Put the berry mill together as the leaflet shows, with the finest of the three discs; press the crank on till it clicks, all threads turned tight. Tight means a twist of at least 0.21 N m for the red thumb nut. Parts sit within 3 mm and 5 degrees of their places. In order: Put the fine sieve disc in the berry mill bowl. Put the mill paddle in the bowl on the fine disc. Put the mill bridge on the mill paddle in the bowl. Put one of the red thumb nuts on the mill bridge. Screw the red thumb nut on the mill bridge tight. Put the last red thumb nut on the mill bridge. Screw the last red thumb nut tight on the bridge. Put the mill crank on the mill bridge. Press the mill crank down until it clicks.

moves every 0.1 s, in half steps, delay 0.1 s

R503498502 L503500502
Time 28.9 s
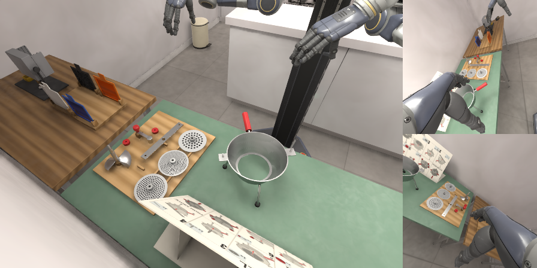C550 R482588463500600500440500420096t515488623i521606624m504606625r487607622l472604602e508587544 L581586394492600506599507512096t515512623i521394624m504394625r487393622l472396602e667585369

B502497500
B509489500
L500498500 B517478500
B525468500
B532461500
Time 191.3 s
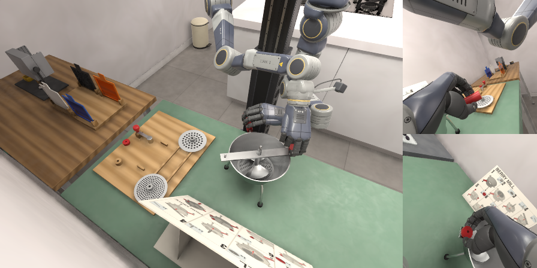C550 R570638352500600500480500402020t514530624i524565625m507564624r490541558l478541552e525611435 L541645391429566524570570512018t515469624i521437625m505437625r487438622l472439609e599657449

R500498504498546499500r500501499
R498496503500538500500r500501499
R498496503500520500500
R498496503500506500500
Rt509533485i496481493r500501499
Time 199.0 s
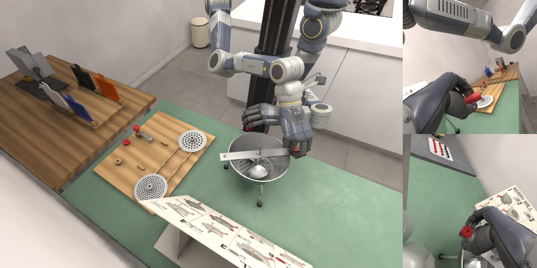C550 R569638352500600500526500404033t514523625i524570625m506571625r490541566l479539560e519614436 L540645391429566524570570512018t516469624i521437625m504437625r487437622l472439609e599657449

R500498500i500495500m500495500
Rt501506500
R502500501t500504500i500501500m500495500
R501500503499504502500t500498500m500495500
R501498503499524502500m500495500
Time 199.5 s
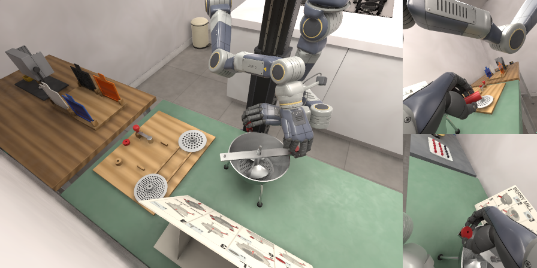C550 R569638351500600500526500403024t515528625i524568625m506565625r490540566l479539560e519614436 L540645391429566524570570512018t515469624i521437625m504437625r487437622l472439609e599657449

R501500503500544500500t501513496i499492498m500495497r500500499l500500499
R500500504498554499500t503527491i498486496m500491495r500500497l500500497
R500498504498554499500t504532488i498484495m499489494
R501496503500554500500t506532487i498485495m499486493r500500497l501500497
R499496502500556500500t510534485i497484494m499483492r500500497l501501498
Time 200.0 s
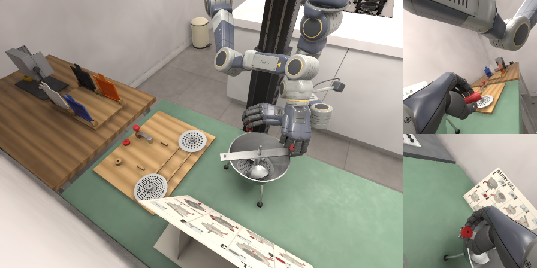C550 R570638351500600500484500401020t510530623i524565625m506565625r490540563l479539557e525612436 L541645391429566524570570512018t515469624i521437625m504437625r487437622l472439609e599657449

R499496502500552500500i497484495l501501498
R498496503500542500500t515533486r500500497l500500498
R498496503500524500500l500500498
Rt517533486i496484494r499500497l500500498
hold
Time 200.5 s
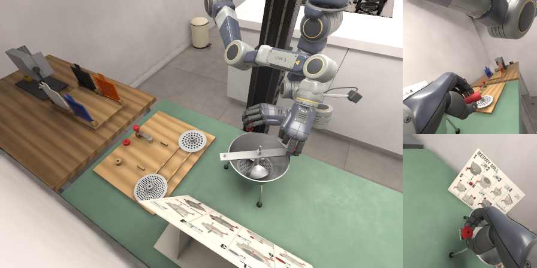C550 R570638351500600500451500413018t507532623i525564625m507564625r491540559l479540554e534606435 L541645391429566524570570512018t515469624i521437625m504437625r487437622l472439609e599657449

R498496503499502502500t518533485r500501498l500501498
Lt500489497l501502500
R500496504500502500500t520533485i496483494m499483492
Rt516526490i497487495m499487494
Rt505509498i499495499m499495499
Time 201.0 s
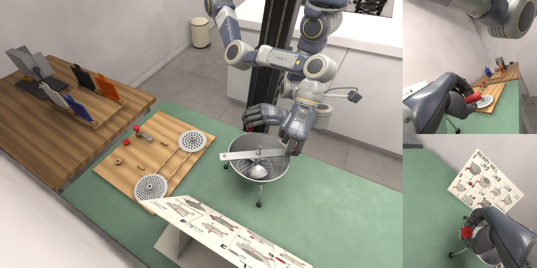C550 R569638351500600499451499413018t508531623i525565625m507564625r491541557l479541552e534606435 L541645391429566524570570512018t515469624i521437625m504437625r487437622l472439609e599657449

Rt499499500i500501500m500501500
R501494503t499498500i499502500m500502500
Rt500497500i499503500m501503500l500500501
R500494504t500497500i500504500m500504500
R500494504t505487500i499511500m500512500r500499504l500499504
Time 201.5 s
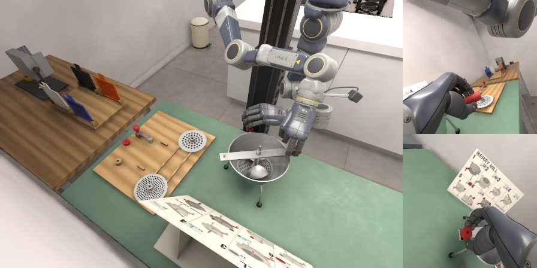C550 R570637351500600499450500413026t507528623i525568625m507568625r491541557l478541552e535605435 L541645391429566524570570512018t515469624i521437625m504437625r487437622l472439609e599657449

R500484504t506488501i499509500m500509500
R498472503t506492501i498505500m500506500l500499503
R499464502t504498501r499501504l500500503
R499462502r499500504l500500502e500474493
R500456504r500500504e500472493
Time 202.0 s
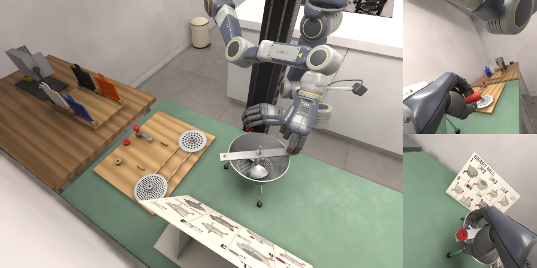C550 R570631351500600499450500413044t514517624i524576625m507577625r490541562l478540557e535602434 L540645391429566524570570512018t515469624i521437625m504437625r487437622l472439609e599657449

R500452504r500500502l500500501e503472495
R501462503t501500500r500500502e505476496
R501474503r500500501l501500501
hold
R500494504
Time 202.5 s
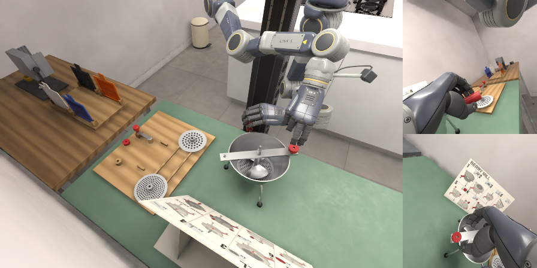C550 R570621351500600499450499413044t515517625i524576625m507577625r490540566l478540558e536596433 L540645391429566524570570512018t515469624i521437625m504437625r487437622l472439609e599657449

Rl500499501
hold
hold
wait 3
R468500511494498501500
R434500520489494503500
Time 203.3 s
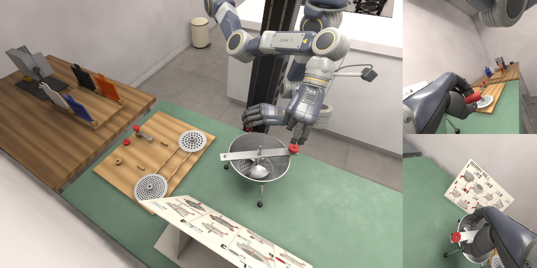C550 R569621352500600499451499413044t515517625i524576625m507577625r490540566l478539559e536596433 L541645391429566524570570512018t515469624i521437625m504437625r487437622l472439609e599657449

R405502528487492502500
R395502534486492503500
R392500534483492504500
R395500534483490504500
R396500532483490504500e412554547
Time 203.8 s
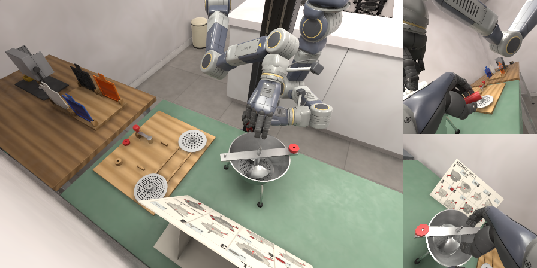C550 R542622358498599485457485411044t515517625i524576625m507577625r490540566l478539559e512615437 L540645391429566524570570512018t515469624i521437625m504437625r487437622l472439609e599657449

R395500534486490503500e418550553
R395502534486490503500e427550561
R393504532483492504500e436550569 Li499507498m501502500r501501500l499502499
R393506532483492504500
R396512532486492503500
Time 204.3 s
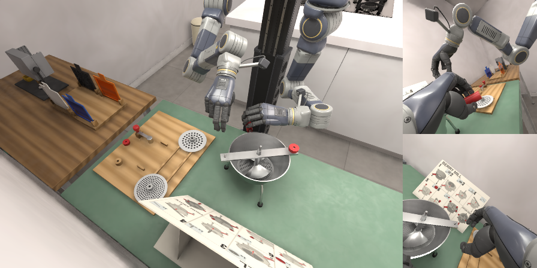C550 R513623366496595470466470411044t515517625i524576625m507577625r490540566l478539559e490630453 L540645391429566524570570512018t515469624i521437625m504437625r488437622l472439609e599657449

R397518530494492506500
R398524528503492507500
R399532527506492506500
R400536525507492507500
R402536526507492507500e474506545 Lm500503499l501502500
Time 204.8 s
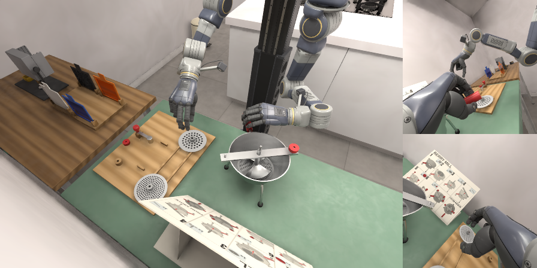C550 R481631374494595469476468408044t515517625i524576625m507577625r490540566l478539559e480640473 L540645391429566524570570512018t515469624i520437625m505437625r488437622l471439609e599657449

R400538528507492507500e474504543
R400538528506492506500e479502538
R402536526506492506500
R402536526506492509500
R402536526506492509500
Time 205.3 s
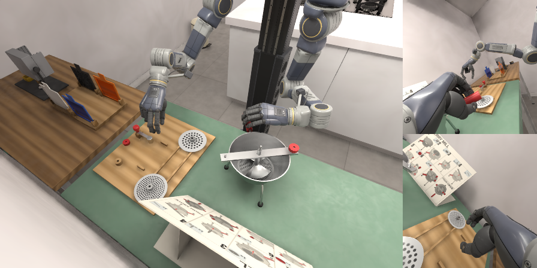C550 R456640380491596474484472405044t515517625i524576625m507577625r490540566l478539559e475640482 L540645391429566524570570512018t515469624i520437625m504437625r488437622l472439609e599657450

R402536526506492506500
R402536526506492506500
R404536525507492507500
R409534526506494509500
R421528522505494508500
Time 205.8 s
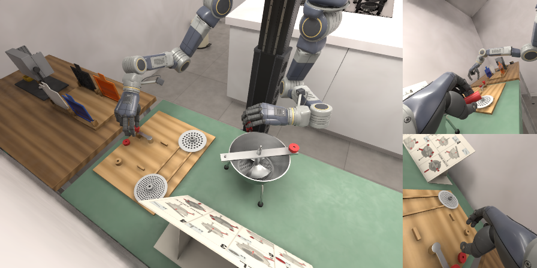C550 R429651387487597479493478403044t515517625i524576625m507577625r490540566l478539559e469637486 L540645391429566524570570512018t515469624i520437625m504437625r488437622l472439609e599657450

R435524518504494505500
R451518514502496504500
R468512511502498504500
R484504507
R496500502
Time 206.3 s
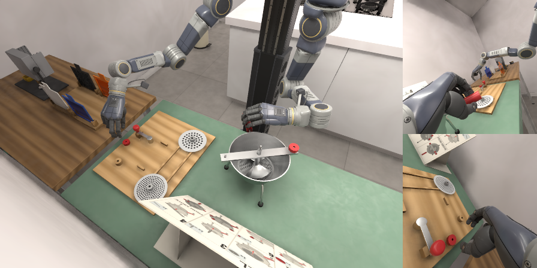C550 R414656391484597481498481402044t515517625i524576625m507577625r490540566l478539559e464633486 L540645391429566524570570512018t515469624i520437625m504437625r488437622l472439609e599657450

hold
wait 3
R504498500
R506498499
hold
hold
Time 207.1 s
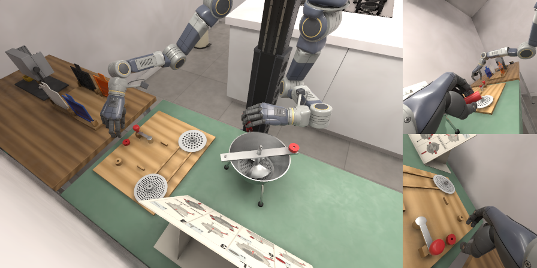C550 R414656391484597481498481402044t515517625i524576625m507577625r490540566l478539559e464632486 L540645391429566524570570512018t515469624i520437625m504437625r488437622l472439609e599657450

Lt502489497r499501500l501502500
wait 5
R502510501506500494500
R501522498512500488500
R499530497517500484500
R499534497519500484500
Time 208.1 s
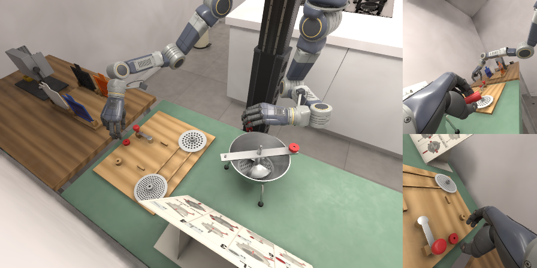C550 R414659391488598486497485401044t515517625i524576625m507577625r490540566l478539559e463631484 L540645391429566524570570512018t516469624i520437625m504437625r487437622l472439609e599657450

R501530498516500486500 Lt501489497i501507498r500502500
R502524501512500488500
R502522501509500494500
R502522501504500498500
R502524501 Lt500489497r501503499
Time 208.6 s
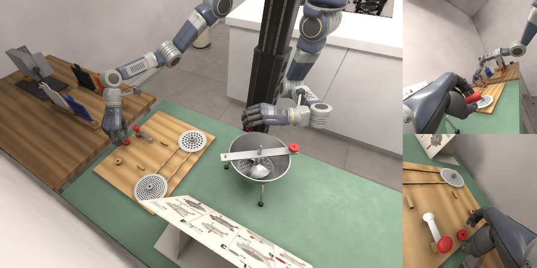C550 R414667391500600499496499400044t515517625i524576625m507577625r490540566l478539559e460624477 L540645391429566524570570512018t516469624i522437625m504437625r487438623l473439609e599657450

R501526503
R502524501
R503518502
R503508502
hold
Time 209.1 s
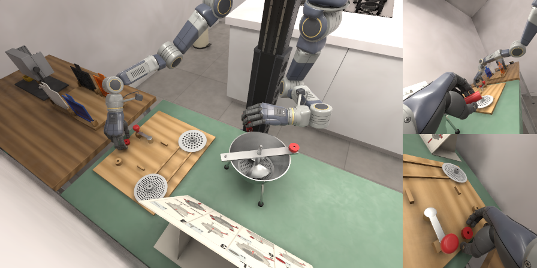C550 R414674391500600500496500400044t515517625i524576625m507577625r490540566l478539559e462625476 L540645391429566524570570512018t516469624i522437625m504437625r488438623l473439609e599657450

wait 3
Rt500506500i500496500m500495500
hold
Ri500496500
R502498501t500505500i500496500m500495500
Rt500505500i500496500m500495500
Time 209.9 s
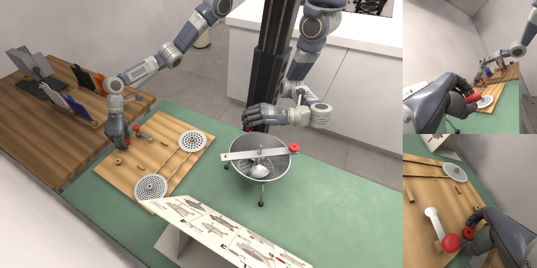C550 R414674391500600500496500400034t515523625i524572625m507572625r490540566l478539559e462625476 L540645391429566524570570512018t516469624i522437625m504437625r488438623l473440609e599657450

Ri500496500
Rt500505500i500496500m500495500
Rt500505500i500496500m500495500
Rt500500499i500496500m499500500
Rt500503499i500499500m500499500
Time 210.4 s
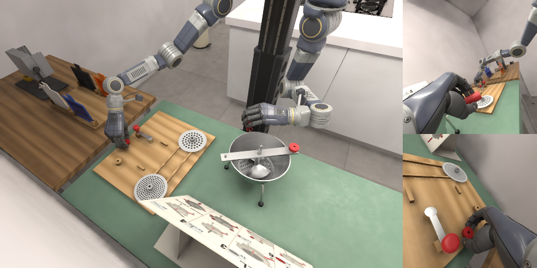C550 R414674391500600500496500400024t515527625i524566625m507566626r490540566l478539559e462625476 L540645391429566524570570512018t516469624i522437625m504437625r488438623l473440609e599657450

Rt500509498i500498500m500497499r500500499l501500499
Rt501512497i499497499m500495498r500500497l501500497
Rt501509498i499497499m500496498
Rt501509498i499496499m500495498r500500497
Rr500500497l501501497
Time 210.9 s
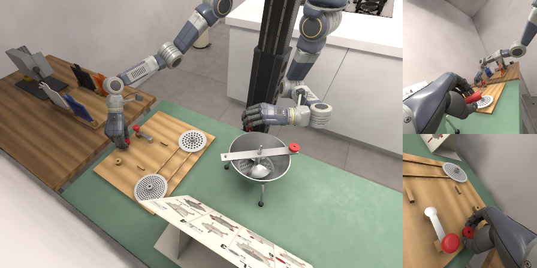C550 R414674391500600500496500400023t516529624i524567625m506566625r490540563l479539557e462625476 L540645391429566524570570512018t516469624i522437625m504437625r488438623l473440609e599657450

hold
Rr500500497
R504484500500496500500t500509498r500500497l500500498
R506456499500492500500
R520436494500486500500r500501497l500500498e485480498
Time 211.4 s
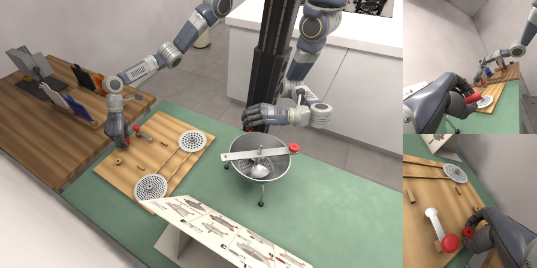C550 R415672391500600500498500400023t516529624i524566626m507566625r490540559l479540553e462625476 L540645391429566524570570512018t516469624i522437625m504437625r488438622l473440609e599657450

R546432483500482500500e489484495
R566440473500480500500
R582450466500480500500r499501499l500501499
R591460462501480498500
R592462461501478498500
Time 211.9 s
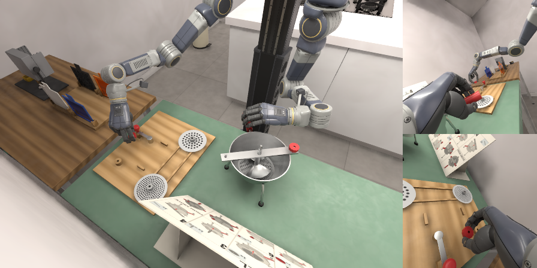C550 R433655383500600500517500402023t515529624i524566626m507566625r490541557l479541551e461622473 L540645391429566524570570512018t516469624i522437625m504437625r488438622l473440609e599657450

R592460461500480500500r500501499l500501499
R591460462500480500500
R591462462500480500500
R591462462500480500500e510478464
R592460461500480500500
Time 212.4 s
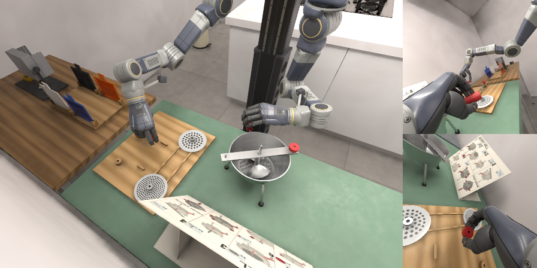C550 R455646373500600500534500406023t515529624i524566626m507566625r490542556l478542551e465621466 L540645391429566524570570512018t516469624i522437625m504437625r488438622l473440609e599657450

R590462461500480500500
R590462461501480498500
R591460462499480497500
R591460462498480499500
R590462461500480500500
